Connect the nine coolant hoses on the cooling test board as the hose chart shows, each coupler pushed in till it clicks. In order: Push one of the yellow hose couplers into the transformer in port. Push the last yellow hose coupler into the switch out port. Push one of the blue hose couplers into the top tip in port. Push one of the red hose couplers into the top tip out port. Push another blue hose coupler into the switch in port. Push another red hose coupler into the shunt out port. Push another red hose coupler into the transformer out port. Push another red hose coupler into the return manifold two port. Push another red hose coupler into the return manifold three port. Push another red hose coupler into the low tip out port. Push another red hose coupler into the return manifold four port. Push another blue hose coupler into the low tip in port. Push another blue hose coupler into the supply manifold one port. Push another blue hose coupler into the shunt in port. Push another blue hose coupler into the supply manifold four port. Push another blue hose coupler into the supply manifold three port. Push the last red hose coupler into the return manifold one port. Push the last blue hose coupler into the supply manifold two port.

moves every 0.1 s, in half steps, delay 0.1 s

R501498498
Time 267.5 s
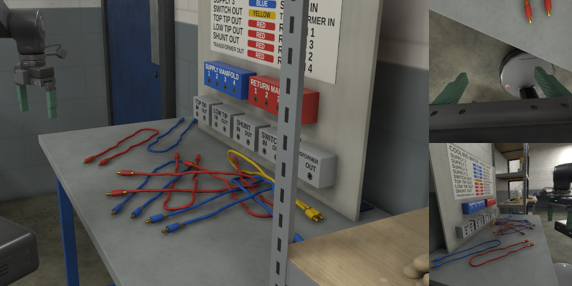C518 R383587574500600500583500444110e372470503

B502503496
B506509485
B511518470
B517526456
B522532445
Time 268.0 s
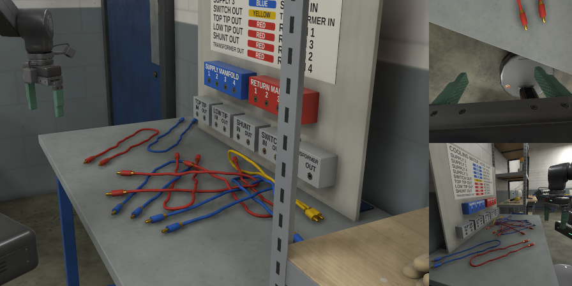C518 R388586578500600500579500438110e373470507

B526537436
B528539431
B528540430
B527539432
B525536437
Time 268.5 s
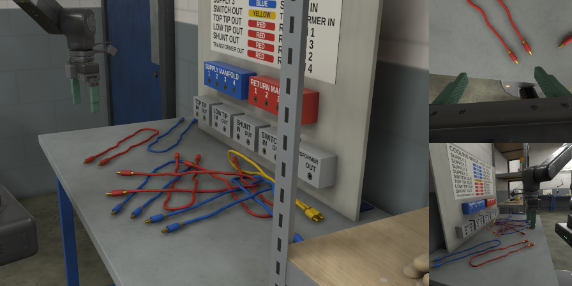C518 R412587593500600500561500421110e379470527

B522531446
B517524458
B511517471
B505508486
hold
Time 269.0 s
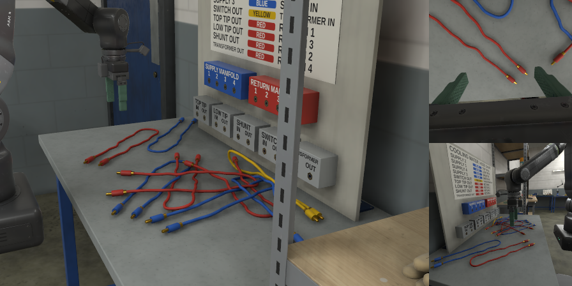C518 R431587600500600500547500412110e388470541

hold
hold
hold
hold
R499510497e500510500
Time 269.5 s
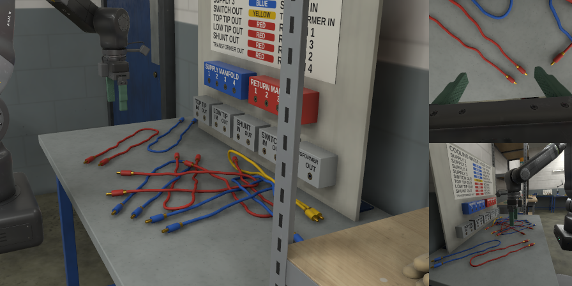C518 R430587600500600500547500412110e388470542

R499526497e500528500
R501540498e500540500
R501548498e501544503
R499550497e502544505
R499544497e501542503
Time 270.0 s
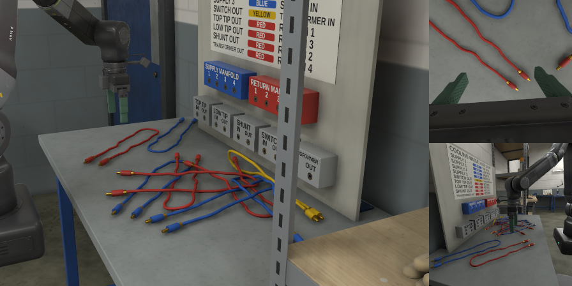C518 R430597600500600500547500412110e388477542

R499538497e500540500
R499536497e500540500
R501536498e501538498
R501530498e498538495
R499518497e497528492
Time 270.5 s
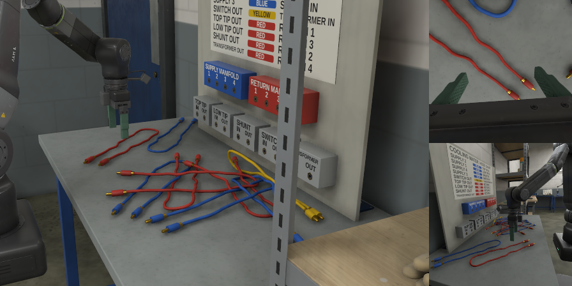C518 R430608600500600500547500412110e388489543

R499504497
hold
hold
hold
hold
R522496487503508499460
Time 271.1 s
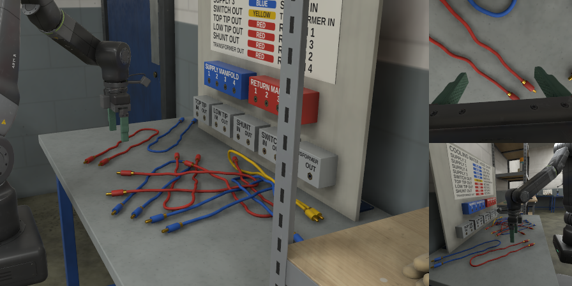C518 R430609599500600500547500412110e388492542

R548492476508518497460
R576488461510528496460
R595484450511536494500
R609482447513542490460
R612482446513544488460
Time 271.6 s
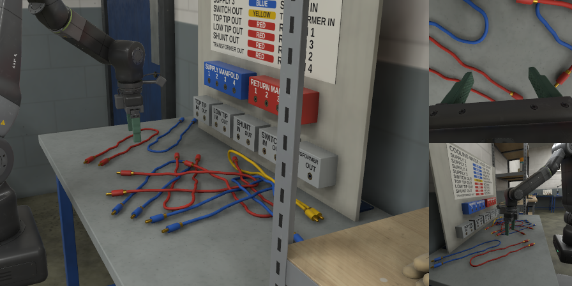C518 R446607592504600506528505404080e392491536

R613482444511544487466
R613482444510544487500
R613482444508544486500
R615482444509546484500
R615482444507546483500
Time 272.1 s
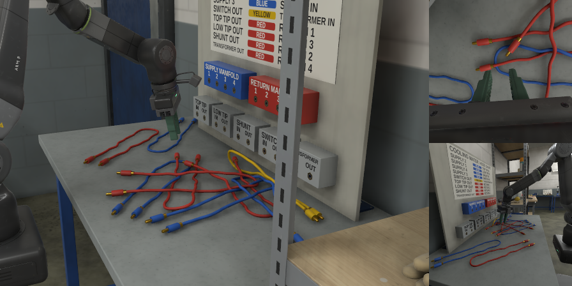C518 R477602577519597512487515402028e401492531

R613482444507546483500
R609488447504544484500
R603496453502540484500
R577510468501528487500
R546520482500514494500
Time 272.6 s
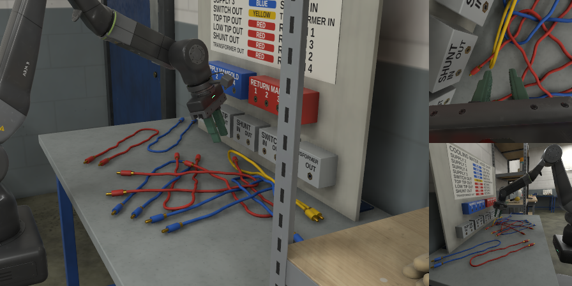C518 R508599562536593506451524416028e413496530

R522514494500506496500
hold
hold
hold
hold
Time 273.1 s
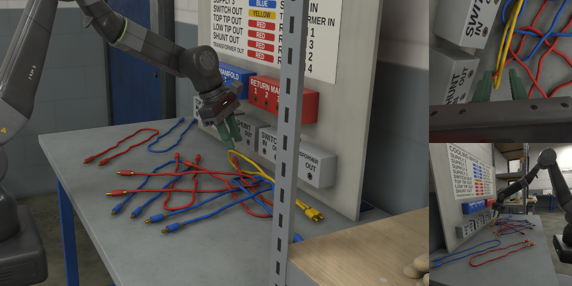C518 R515602560540592503446526420028e418499532

hold
hold
R497498497
hold
R498498499
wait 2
R507520499
R513540499
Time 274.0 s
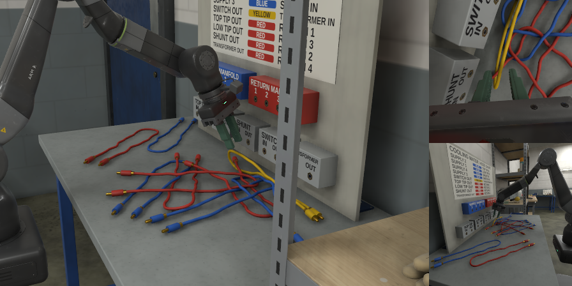C518 R514602559540592503446526420028e418499532

R515546500
R513536499
R507520499
hold
hold
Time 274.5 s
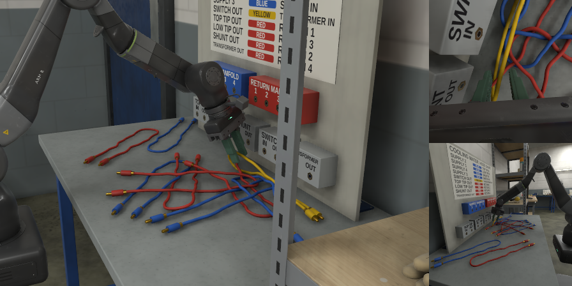C518 R518612559540592503446526420028e424503535

R498498499
hold
R498498499500500500497
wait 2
R498500499500500500497
hold
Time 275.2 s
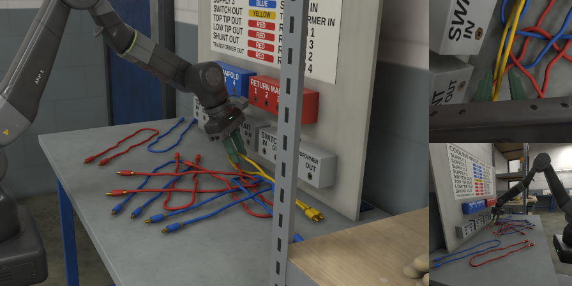C518 R518612559540592503446526420025e424503535

R498498499500500500497
hold
R500498500502500501497
hold
R499498497500500500497
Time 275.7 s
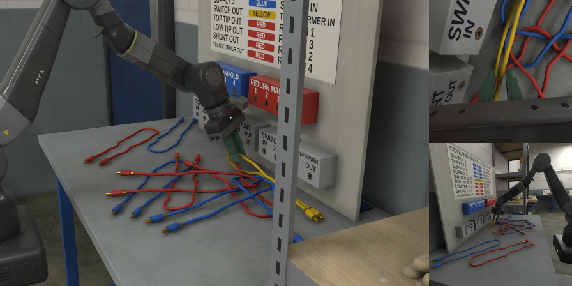C518 R518612560539592503446526420016e425503535

hold
R498498499500500500497
hold
R498500499500500500497
hold
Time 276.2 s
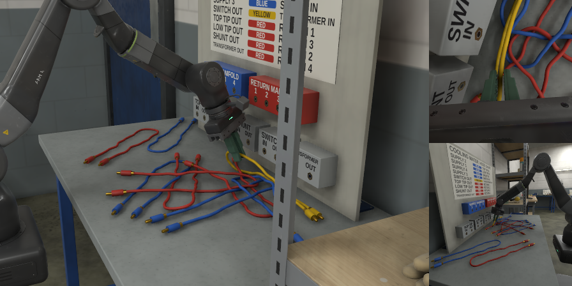C518 R518612559539592503446526420010e425503535

hold
R491488494
R475470486
R461454478500500500496
R454440475500498500500
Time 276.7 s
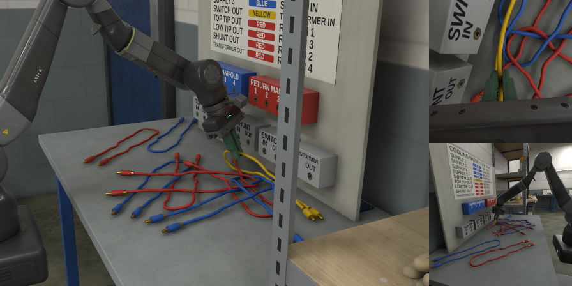C518 R516609558539592503446526420007e422501533

R451430472497496501500
R456424470497494503509
R460422471498492506500
R464422471498490506500
R466420471496490505500
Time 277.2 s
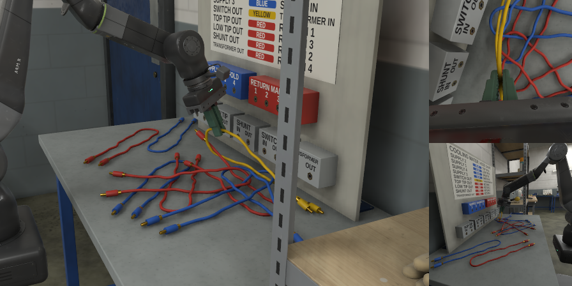C518 R504590551537593504449524417007e405491523

R465420473496490505500
R464420473496490505500
R466420471496490505500
R466422471496490505500
R465422473496490505500
